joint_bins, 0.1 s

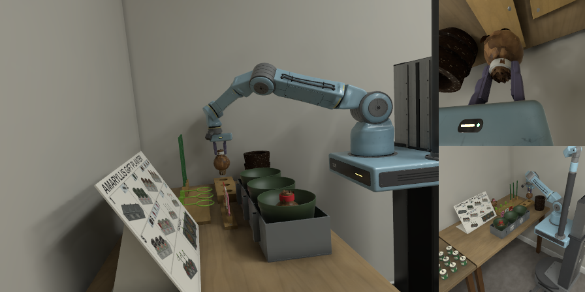R joints 7 66 -49 67 26 79 21, 630 -312 168, 0 0 -100, 99 -16 0, 33. Torso joints 581. Base. Camera 684 1058 369, -5 -99 -12, -99 6 -9

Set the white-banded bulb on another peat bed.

125 126 124 130 128 131 130 98 128 128 128 128
